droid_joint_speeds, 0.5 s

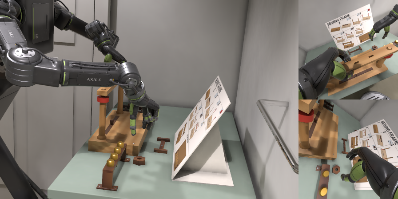R joints 57 48 -64 80 94 -58 -45, 535 -223 124, 1 1 -100, 43 90 1, 60, tips 15 10 124, 24 85 126, 7 84 125, -10 40 66, -22 39 60. L joints 59 38 -71 136 35 -88 93, 383 31 226, -1 -35 -94, -100 1 1, 31, tips 15 -26 123, 23 -71 125, 6 -71 124, -10 -43 56, -22 -42 51. Torso joints 461. Base. Camera 694 -1436 547, -11 96 -25, 99 13 7

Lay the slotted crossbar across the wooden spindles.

[0.00, 0.00, 0.00, 0.00, 0.00, 0.00, 0.00, 0.38, 0.000, 0.000, 0.000, 0.000, 0.000, 0.000, 0.000, 0.000, 0.000, 0.000, 0.000, 0.000, 0.000, 0.000, 0.000, -0.06, 0.01, -0.04, -0.03, -0.08, 0.05, -0.01, 0.83, 0.000, 0.000, 0.000, 0.000, 0.000, 0.000, 0.000, 0.000, 0.000, 0.000, 0.000, 0.000, 0.000, 0.000, 0.000, 0.000, 0.000, 0.000, 0.000]
